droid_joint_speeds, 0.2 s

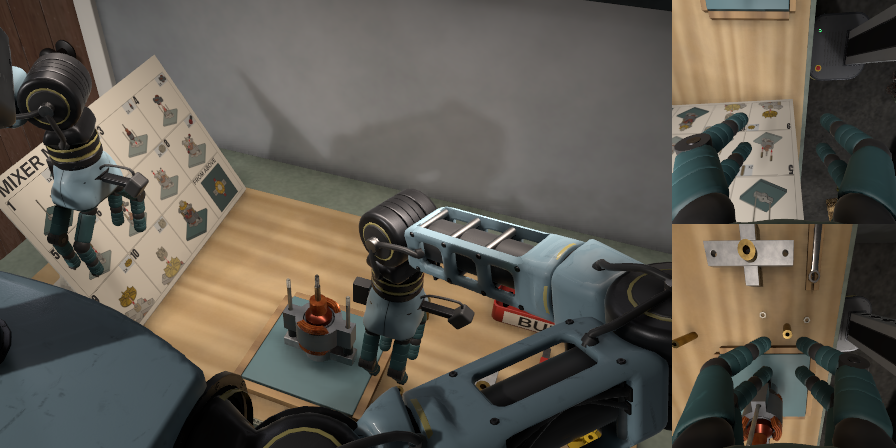R joints 105 55 -117 119 -89 74 65, 412 -201 110, 1 -1 -100, -100 6 -1, 25, tips 19 -21 131, 19 21 131, -19 21 131, -19 -21 131. L joints 103 59 -93 124 -80 92 -118, 391 191 217, 1 -1 -100, -100 5 -1, 74, tips 18 45 131, 19 -45 131, -19 -45 131, -19 45 131. Torso joints 753. Base. Camera -116 -324 780, 72 27 -64, 34 -94 -1

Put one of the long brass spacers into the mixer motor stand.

[-0.06, -0.07, -0.02, 0.01, -0.07, -0.05, 0.09, 0.77, 0.000, 0.000, 0.000, 0.000, 0.000, 0.000, 0.000, 0.000, 0.000, 0.000, 0.000, 0.000, 0.00, 0.04, 0.00, 0.02, 0.00, 0.00, -0.02, 0.33, 0.000, 0.000, 0.000, 0.000, 0.000, 0.000, 0.000, 0.000, 0.000, 0.000, 0.000, 0.000, 0.001, 0.000, 0.000, 0.00]
